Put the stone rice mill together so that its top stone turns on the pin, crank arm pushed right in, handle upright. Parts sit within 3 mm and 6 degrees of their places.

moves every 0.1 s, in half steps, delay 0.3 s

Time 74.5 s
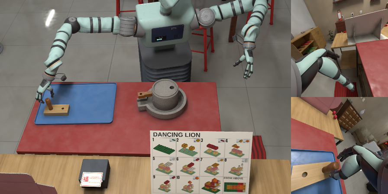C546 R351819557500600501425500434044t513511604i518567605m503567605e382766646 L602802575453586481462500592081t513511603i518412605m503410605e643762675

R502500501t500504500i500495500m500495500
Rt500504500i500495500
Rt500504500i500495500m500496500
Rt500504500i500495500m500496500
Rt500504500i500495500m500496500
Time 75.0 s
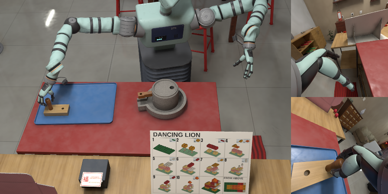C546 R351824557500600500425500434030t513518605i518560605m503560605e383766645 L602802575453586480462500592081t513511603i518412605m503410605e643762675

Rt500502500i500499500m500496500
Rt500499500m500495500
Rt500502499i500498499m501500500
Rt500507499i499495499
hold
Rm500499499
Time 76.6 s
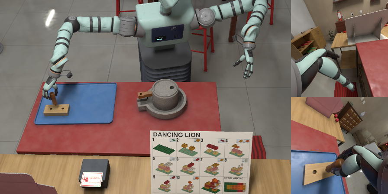C546 R362813557500600500426500432022t513521605i517555606m504556605e382766648 L602802575453586480462500592081t513511603i518412605m503410605e643762675

R604472504502494499500i500494498
R604474504502494499500
R604476504501492498500
R604478502499492498500
R604478504500494500500
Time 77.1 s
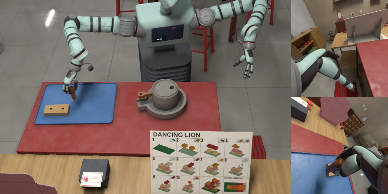C546 R389805557499600500430499429021t513522604i518555606m504556605e383764646 L602802575453586481462500592081t513511603i518412605m503410605e643762675

R604478504502494499500
R604480504501494498500
R604482504499494498500e537466443
R602482504500494500500
R602480504500494500500
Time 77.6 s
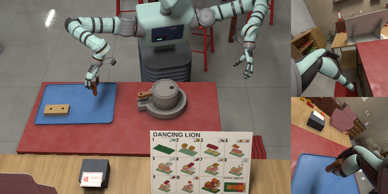C546 R418799557498600500435499424021t513522604i518555605m504556605e387759635 L602802575453586481462500592081t513511603i518412605m503410605e643762675

R602484502500492500500
R602486502499492498500
R602490504501494498500
R598494503500494500500
R590500503500494500500t502507499m500498500
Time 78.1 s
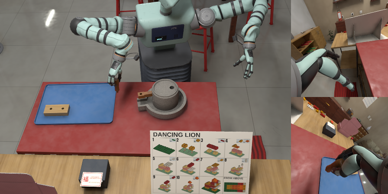C546 R447795558498600499439498421021t513522604i518555605m504556605e399750618 L602802575453586480462500592081t513511603i518412605m503410605e643762675

R563512504
R534522504499498498500
R513514501
R501502502499498498500t501507499i500496499m500499500
R497498503t501505499
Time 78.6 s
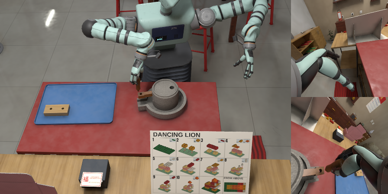C546 R472796558498600500443499418021t513521605i518555605m504556605e416745605 L602802575452586481462500592081t513511603i518412605m503410605e642762675

hold
hold
hold
R496498501
R494498502
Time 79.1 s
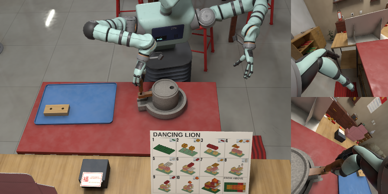C546 R474798558499600499444499417021t514521605i518555605m504556605e418746603 L602802575452586480462500592081t513511603i518412605m503410605e642762675

hold
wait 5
R499498502
R499502502502500501500
R499506502
R499508502
